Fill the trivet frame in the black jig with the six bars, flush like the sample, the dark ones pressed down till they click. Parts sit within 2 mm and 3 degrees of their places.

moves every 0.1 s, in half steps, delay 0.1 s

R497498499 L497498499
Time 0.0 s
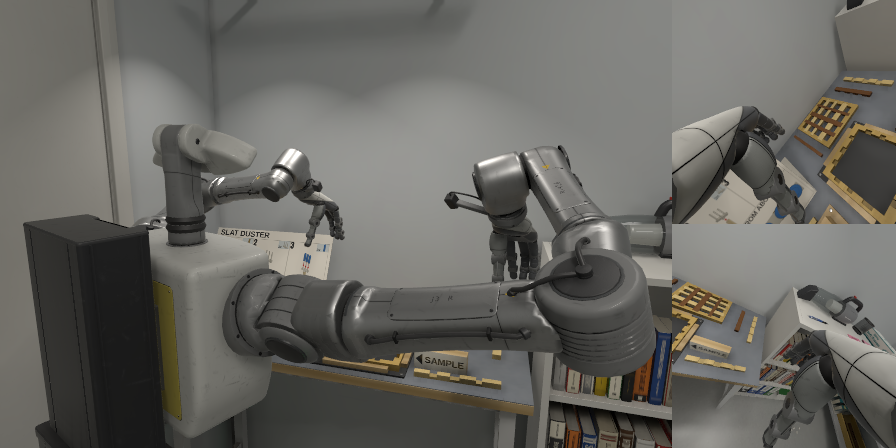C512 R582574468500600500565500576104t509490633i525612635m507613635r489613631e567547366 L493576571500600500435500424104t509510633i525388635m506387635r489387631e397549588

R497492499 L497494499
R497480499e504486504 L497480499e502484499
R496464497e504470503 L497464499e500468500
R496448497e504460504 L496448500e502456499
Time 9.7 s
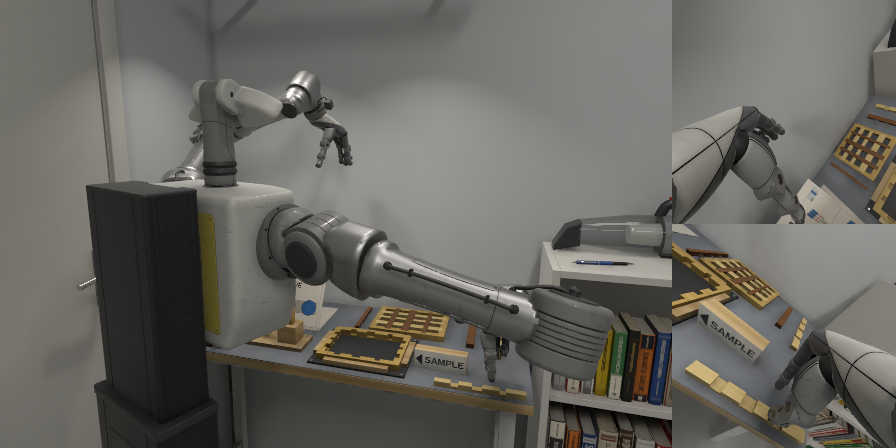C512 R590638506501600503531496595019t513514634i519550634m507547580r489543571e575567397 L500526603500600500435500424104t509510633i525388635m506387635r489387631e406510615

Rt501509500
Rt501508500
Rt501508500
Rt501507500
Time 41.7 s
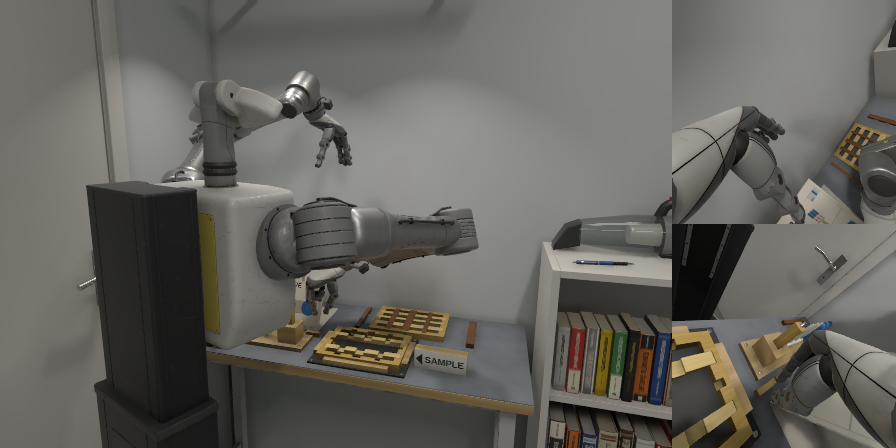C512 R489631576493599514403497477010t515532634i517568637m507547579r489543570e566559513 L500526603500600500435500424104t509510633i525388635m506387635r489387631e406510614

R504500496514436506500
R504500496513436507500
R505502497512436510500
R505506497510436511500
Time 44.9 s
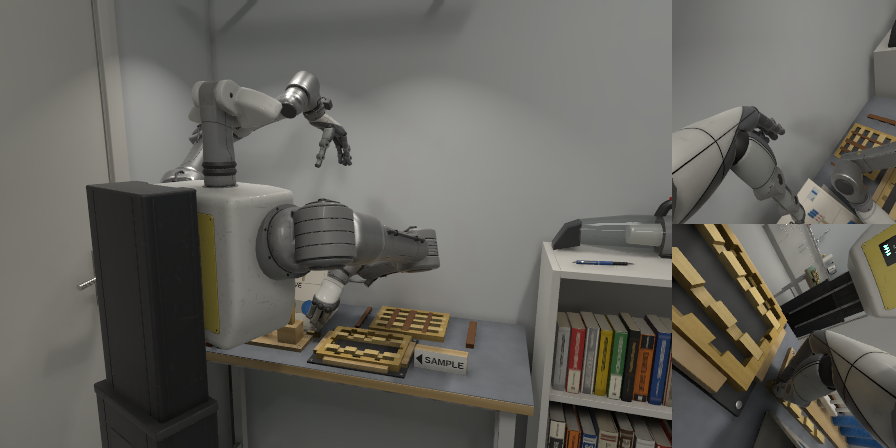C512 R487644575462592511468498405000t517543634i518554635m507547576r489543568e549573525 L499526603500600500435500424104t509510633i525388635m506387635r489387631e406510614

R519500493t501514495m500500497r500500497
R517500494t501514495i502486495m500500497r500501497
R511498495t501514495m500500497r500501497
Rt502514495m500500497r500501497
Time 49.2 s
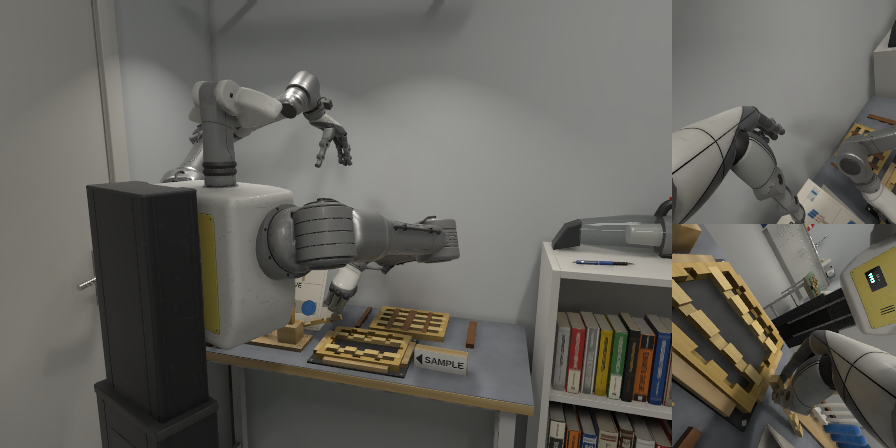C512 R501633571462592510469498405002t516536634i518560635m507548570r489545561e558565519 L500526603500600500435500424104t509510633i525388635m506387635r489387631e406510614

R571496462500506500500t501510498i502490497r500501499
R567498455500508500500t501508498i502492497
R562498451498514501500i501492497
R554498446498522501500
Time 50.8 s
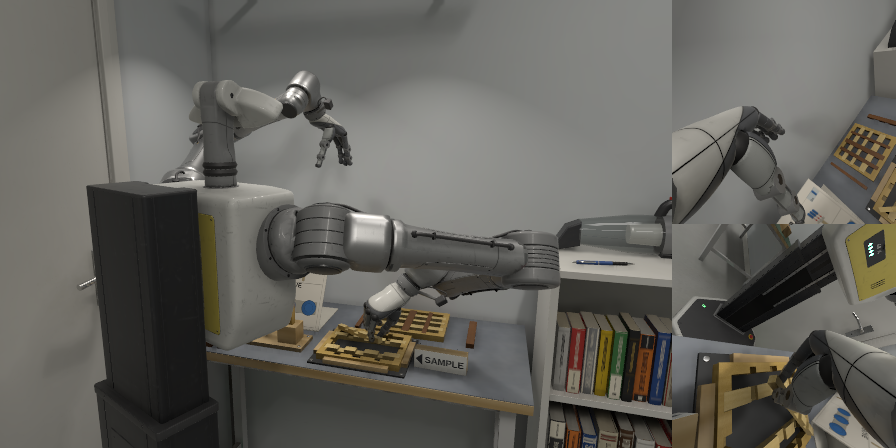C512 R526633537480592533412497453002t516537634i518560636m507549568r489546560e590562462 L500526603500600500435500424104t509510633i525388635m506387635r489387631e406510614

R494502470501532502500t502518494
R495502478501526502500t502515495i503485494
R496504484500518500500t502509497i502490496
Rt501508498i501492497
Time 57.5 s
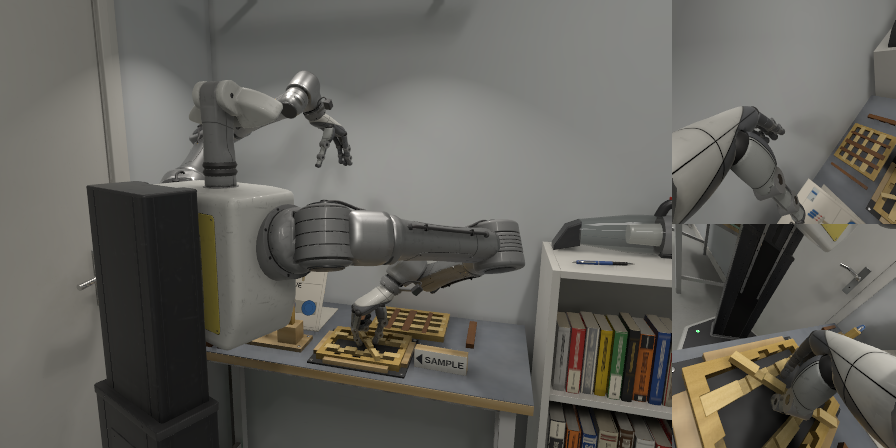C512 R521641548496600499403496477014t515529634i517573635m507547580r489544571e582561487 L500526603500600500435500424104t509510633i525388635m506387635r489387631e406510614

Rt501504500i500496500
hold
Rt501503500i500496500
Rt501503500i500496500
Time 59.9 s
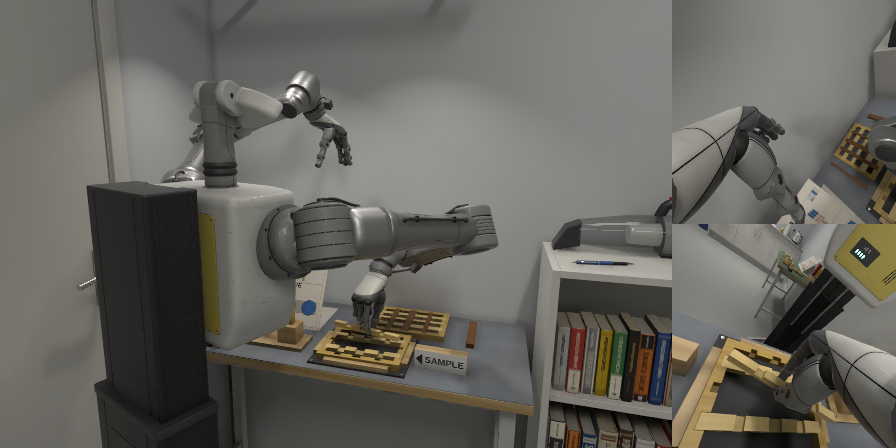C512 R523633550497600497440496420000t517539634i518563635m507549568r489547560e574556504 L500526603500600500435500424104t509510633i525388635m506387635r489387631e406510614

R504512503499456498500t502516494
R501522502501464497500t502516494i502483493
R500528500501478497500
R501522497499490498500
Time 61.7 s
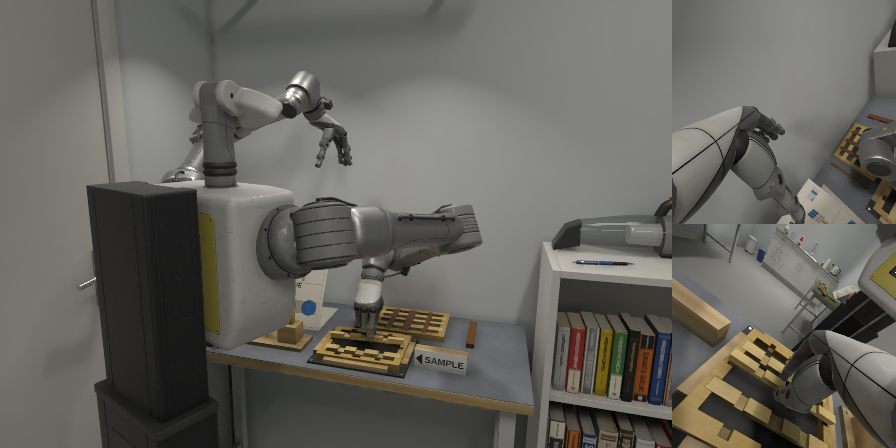C512 R524639551499600496467496406000t517539634i517563635m507549568r489547560e567557512 L500526603500600500435500424104t509510633i525388635m506387635r489387631e406510614

R499508498
R499508498
R499506498
R496504497
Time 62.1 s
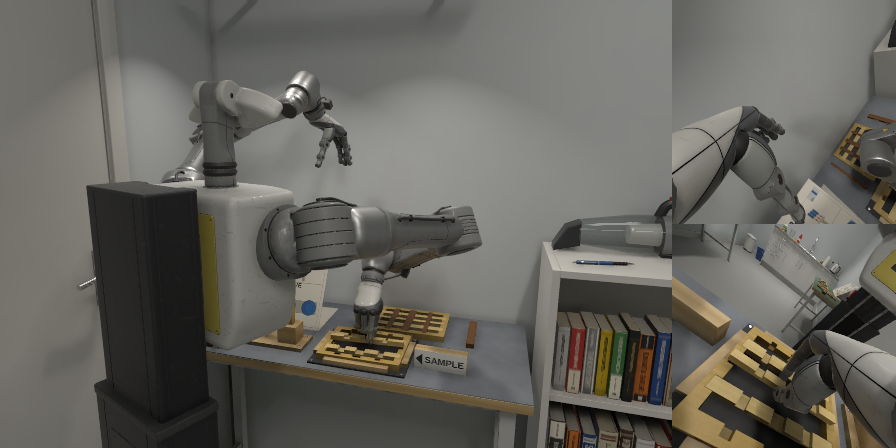C512 R524641551500600497466497406000t517539634i517563635m507549568r489547560e567558512 L500526603500600500435500424104t509510633i525388635m506387635r489387631e406510614

R496504497
R497508499
R499510498501500502500
R503510496500500504500
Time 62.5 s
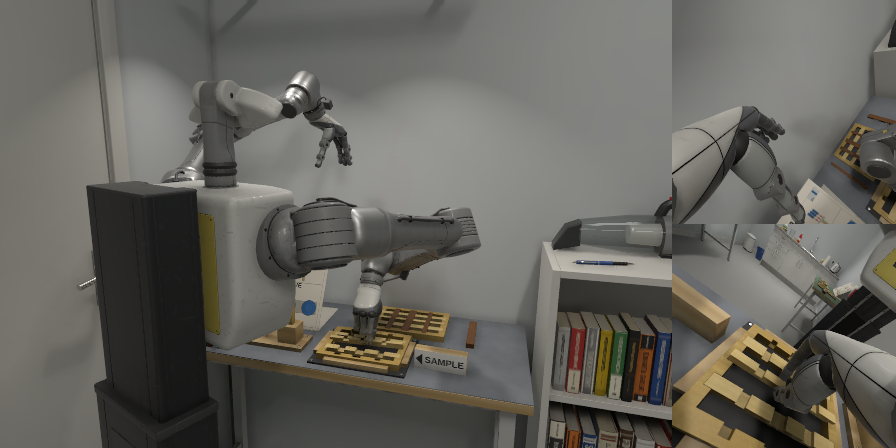C512 R524643551500600497466497406000t517539634i517563635m507549568r489547560e567559512 L500526603500600500435500424104t509510633i525388635m506387635r489387631e406510614

R503510496
R503510496502500504500
R501508497502500504500
R501504497
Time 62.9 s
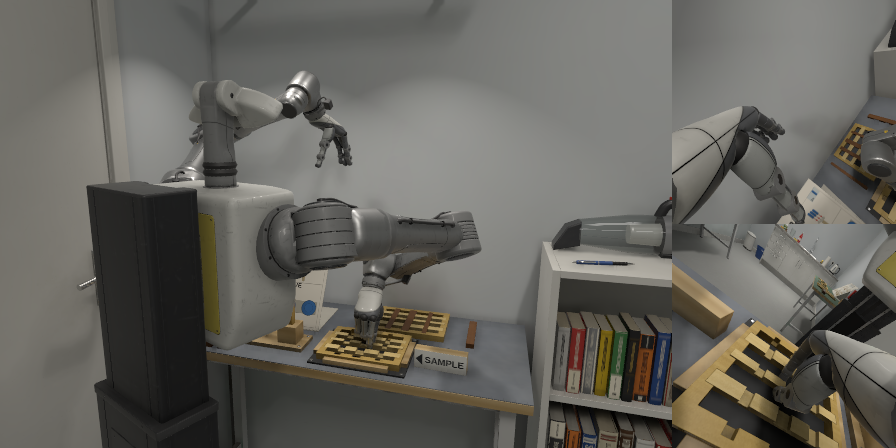C512 R524645551497600497466497406000t517539634i517563635m507549568r489547560e567561511 L500526603500600500435500424104t509510633i525388635m506387635r489387631e406510614

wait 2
Rt502511497i502489497
R499498498t500503499i500497499
Rt500499500i500501500
hold
R501498497t500499500i500501500
hold
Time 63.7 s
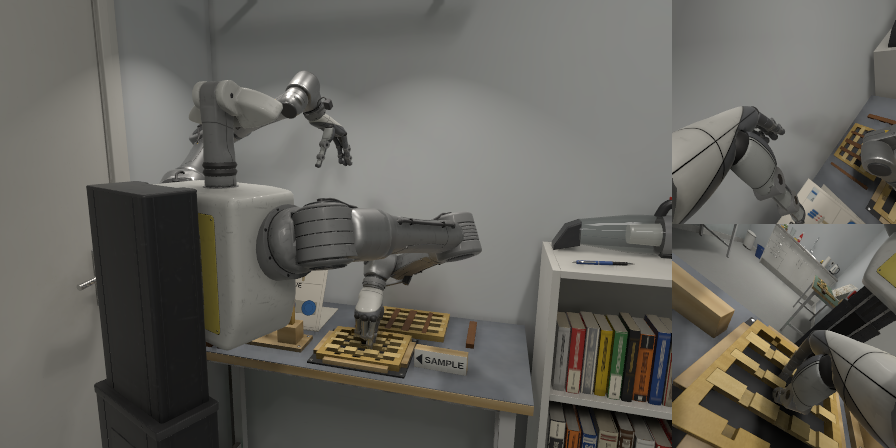C512 R524645551496600498466496406004t516537634i517565635m507549568r489547560e567561511 L500526603500600500435500424104t509510633i525388635m506387635r489387631e406510614

Rt500498500i500502500
R499496498t500498500
R501480497500498500500
R509464500500494500500t500498500m500500502r500498504
R531460509500480500500t499495500i499505500m500499508r500499505
R557468520500464500500t499492500i499508500m500499506r500499506e488460520
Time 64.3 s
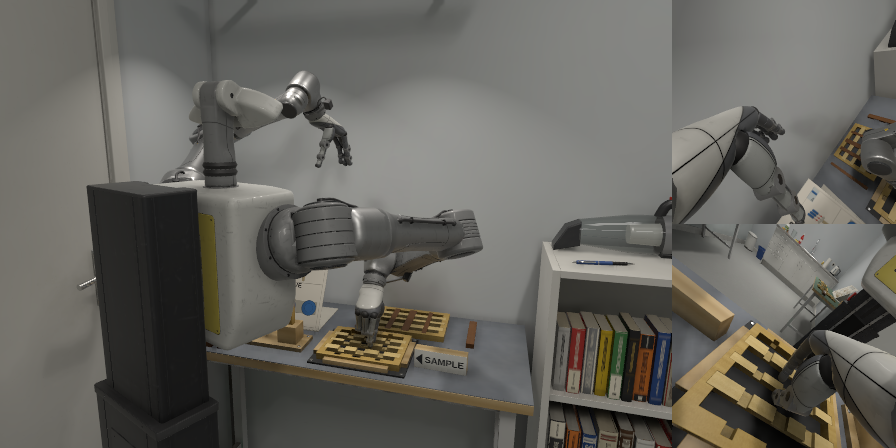C512 R525642551496600497468496405007t516535634i517566635m507549568r489546561e568559511 L500526603500600500435500424104t509510633i525388635m506387635r489387631e406510614

R576480527499452498500t498490500i499510500m500499508r500499506e481464525
R588486532501444497500m500500506r500499505
R590494533501442497500r500498504
R593494534501444497500
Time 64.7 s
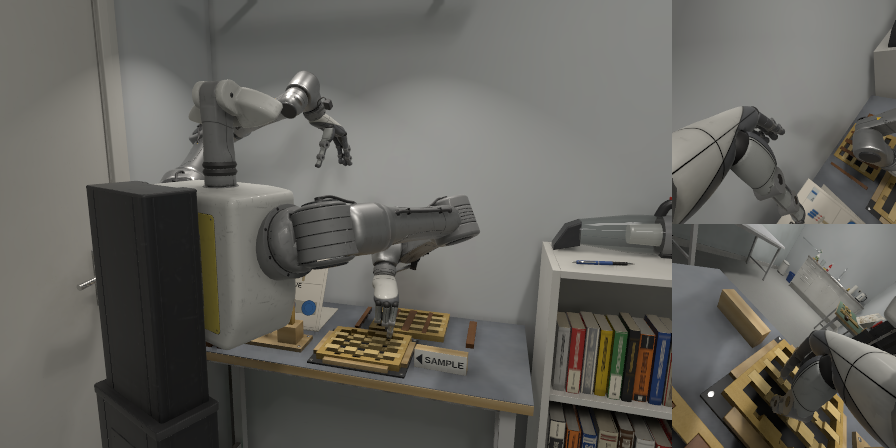C512 R539637556497600497498497400021t514525634i516576635m507547577r489545569e566552514 L500526603500600500435500424104t509510633i525388635m506387635r489387631e406510614

R595496533500446496500m500500501
R598496534502446495500
R598496534503444496500m500500501
R598496534503444496500
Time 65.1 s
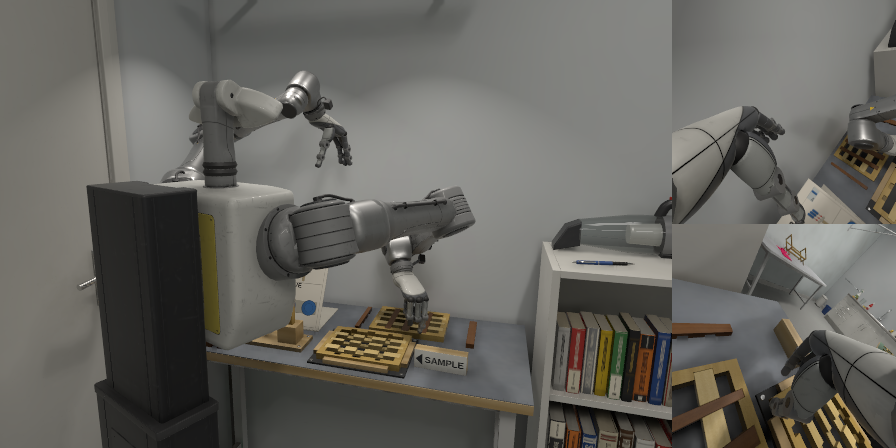C512 R558636564499600496536497407023t514524634i516578635m507547580r489543571e563548517 L500526603500600500435500424104t509510633i525388635m506387635r489387631e406510614

R598496534503446496500
R595496533503444496500
R595498533503444496500
R592498532503444496500
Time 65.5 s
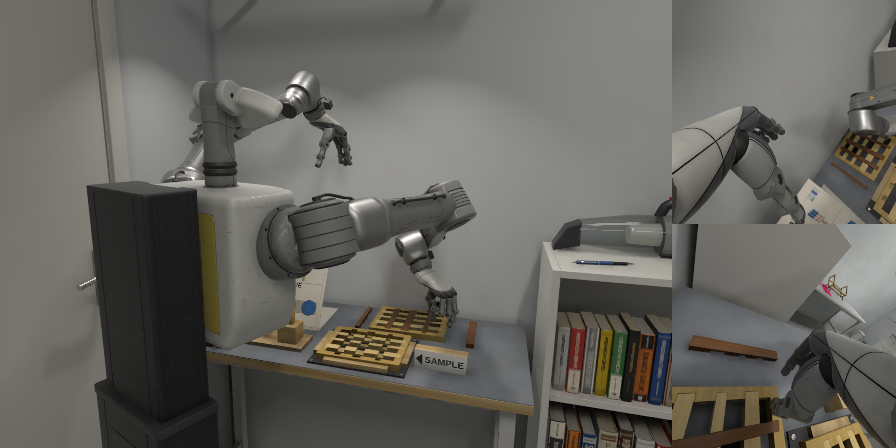C512 R576636570500600496564497424023t514523634i516578635m507547580r489543571e564545517 L500526603500600500435500424104t509510633i525388635m506387635r489387631e406510614

R586502528503446496500
R578506526503450496500
R556514519504462498500
R537518511504476498500
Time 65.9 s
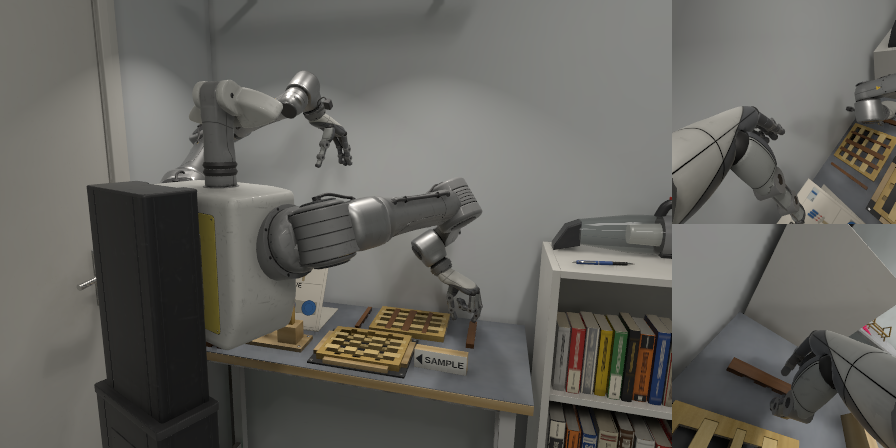C512 R596637577502600497590497457023t514523634i516578635m507547580r489543571e566544514 L500526603500600500435500424104t509510633i525388635m506387635r489387631e406510614

R517514503504488498500
hold
hold
hold
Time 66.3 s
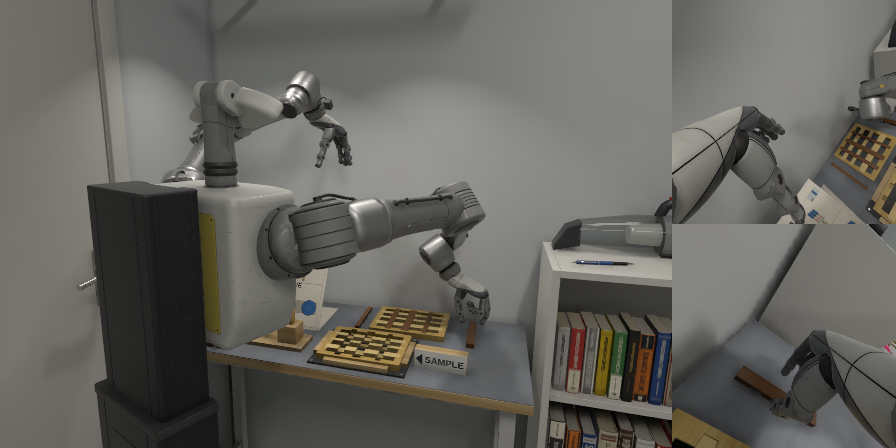C512 R601640579503600499594497467023t514523634i516578635m507547580r489543571e567545513 L500526603500600500435500424104t509510633i525388635m506387635r489387631e406510614

hold
R499514498
R501528497500498500500
R500534496
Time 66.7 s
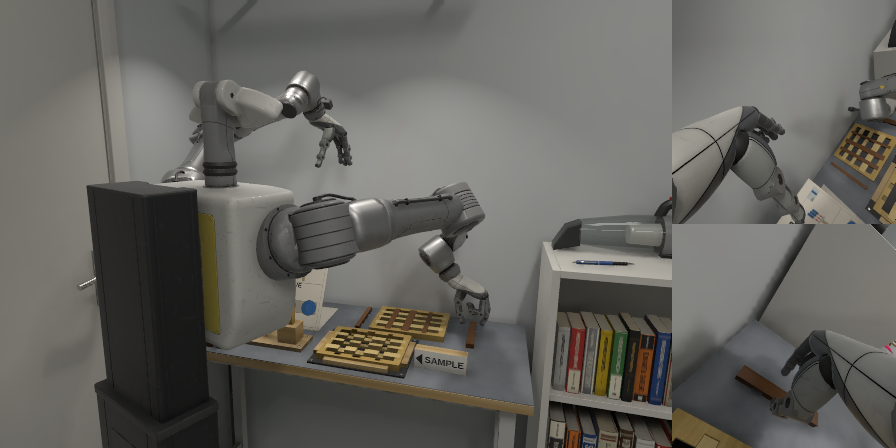C512 R601641579503600499594497467023t514523634i516578635m507547580r489543571e567546513 L500526603500600500435500424104t509510633i525388635m506387635r489387631e406510614

R498526496t500501500i500499500
R497518499t501504500i500495500
R499508498t501508500i500492500
Rt501510500i500489500
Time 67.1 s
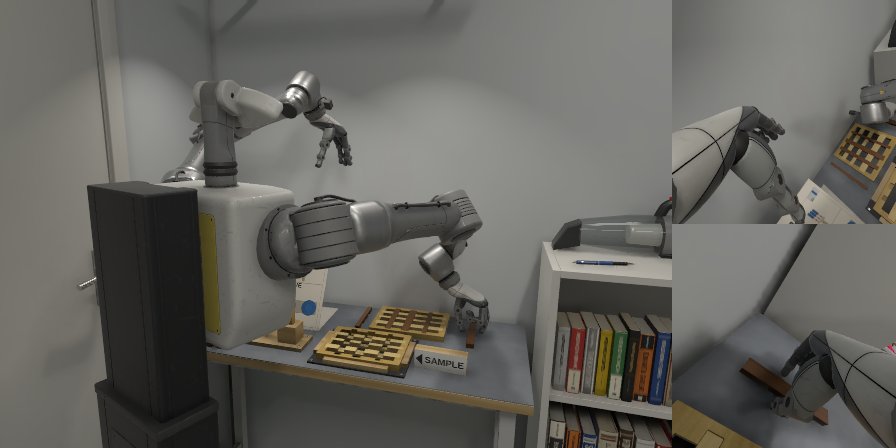C512 R601647579503600499595497468020t514526634i516575635m507547580r489543571e566550514 L500526603500600500435500424104t509510633i525388635m506387635r489387631e406510614

Rt501510500i500493500
Rt500505499i501494498m500500499
Rt501512496i502486495m500500497r500501497
Rt502521492i504477491r500500497
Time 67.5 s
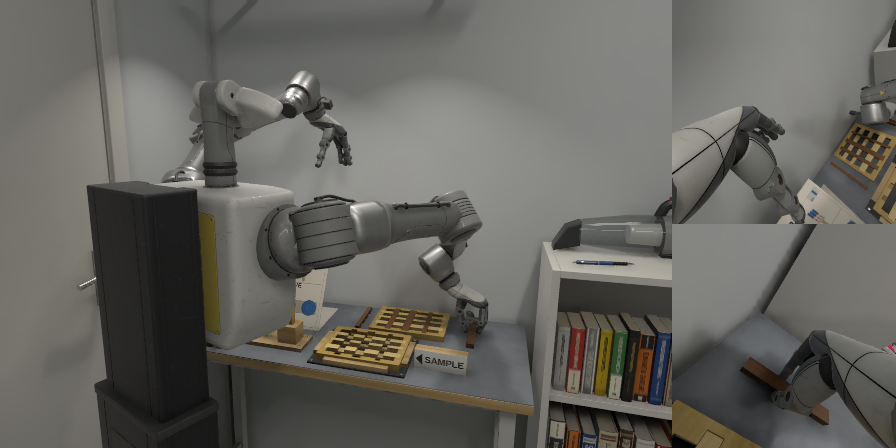C512 R601647579503600499595497468009t516533634i517568635m507547580r489543571e566551514 L500526603500600500435500424104t509510633i525388635m506387635r489387631e406510614

Rt502523492i504478492m500500496r500500497
Rt502523492i504478492m500500497r500500497
Rt502523492m500500497r500500497
R499496498t502523492m500500497r500500497
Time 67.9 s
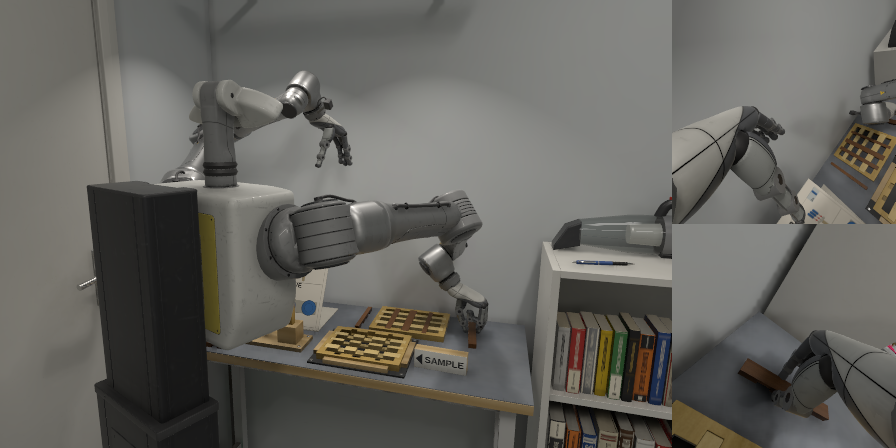C512 R601647579503600499595497468007t516534634i518566635m507547576r489544567e566551514 L500526603500600500435500424104t509510633i525388635m506387635r489387631e406510614

R499480498t502523492m500500497r500501497
R498458496500502500500t502523491m500500497r500501497
R489430492500508500500t502523491m500500497r500501497
R476414483500518500500t502523492m500500497
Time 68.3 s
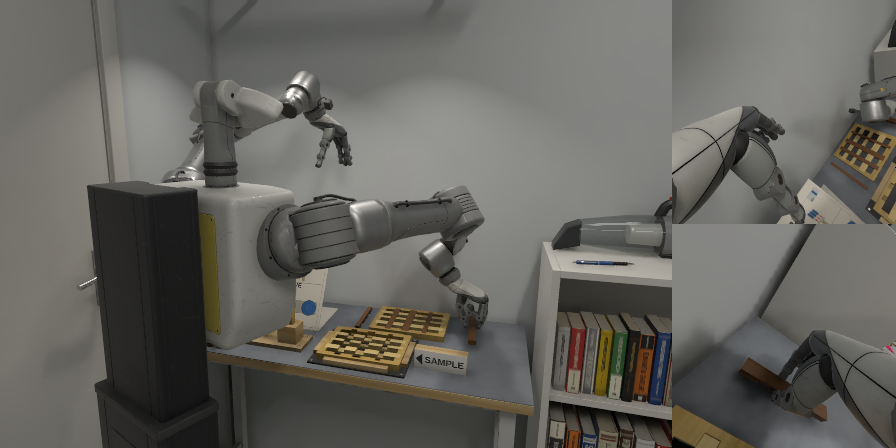C512 R601642579503600499594497467007t516534633i518566635m507547572r489545563e567548513 L500526603500600500435500424104t509510633i525388635m506387635r489387631e406510614

R455424469500534500500t502522492m500500497r500501498
R435448455498550501500t503522492m500501498
R423472449498560501500t503522492m500501498r500502499
R420484448498564501500t503522492
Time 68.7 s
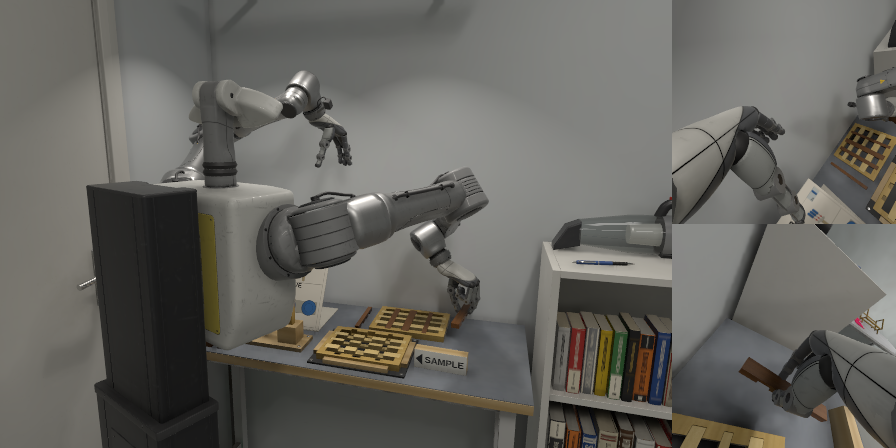C512 R591628572504600499582497443007t516534633i518566635m507548568r489546561e568538511 L500526603500600500435500424104t509510633i525388635m506387635r489387631e406510614

R420492448499566503500t503522492
R420496448497566504500t503522492
R421498450497566504500t503522492
R420500453496566502500t503522492e503518496
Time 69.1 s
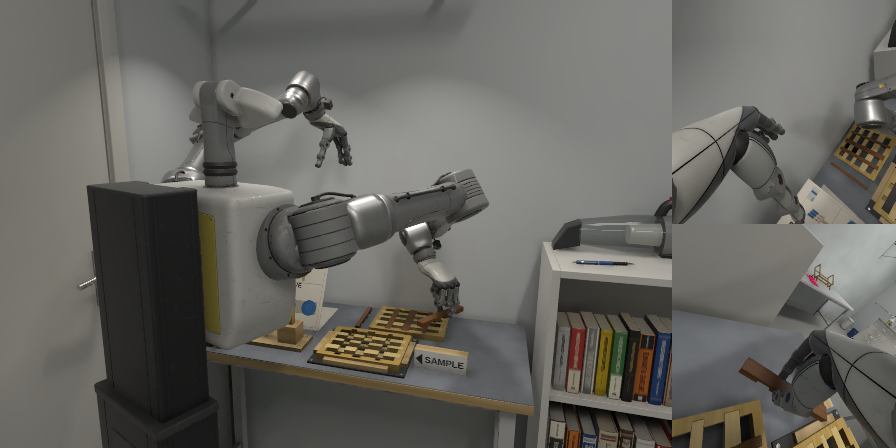C512 R574627562502600498549497413007t516534633i518566635m507548568r489547560e569538511 L500526603500600500435500424104t509510633i525388635m506387635r489387631e406510614

R420500453498566501500t503522492
R422500456499568503500
R424500460499568503500
R426500463499568503500
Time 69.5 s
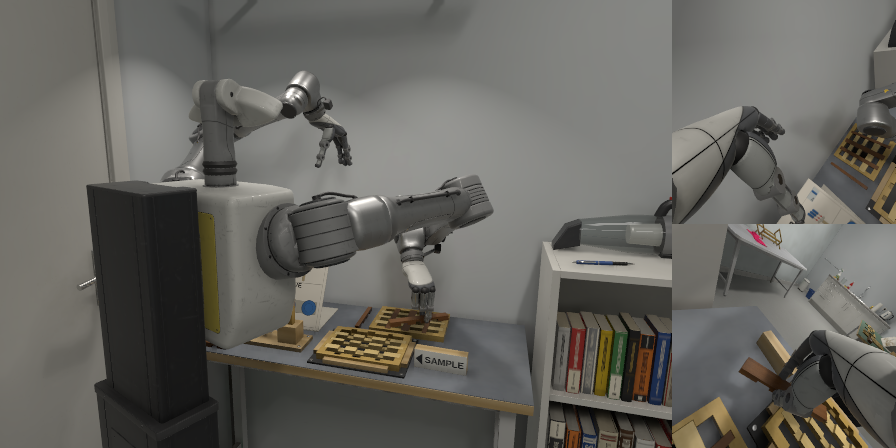C512 R558627554502600497504497400007t516534633i518566635m507548568r489547560e571541509 L500526603500600500435500424104t509510633i525388635m506387635r489387631e406509614

R427500467499570503500
R431500470500570504500
R436500474500570504500
R437500478500572504500
